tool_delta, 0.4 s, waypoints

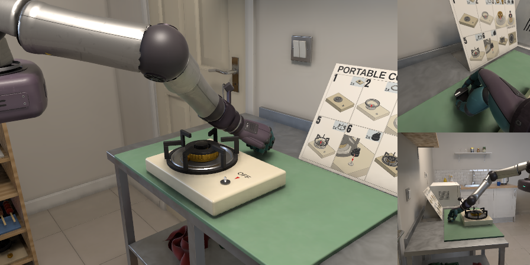R 165 441 1071, 17 81 56, 96 0 -29, 18, tips 15 23 124, 15 69 125, 7 44 68, -9 40 60, -21 40 54. Base. Camera 1337, -2 34 94, 100 5 0

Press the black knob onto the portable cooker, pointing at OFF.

R507495435489500516485t501518495i503482495m500500496r499501496l500501497 B500500500
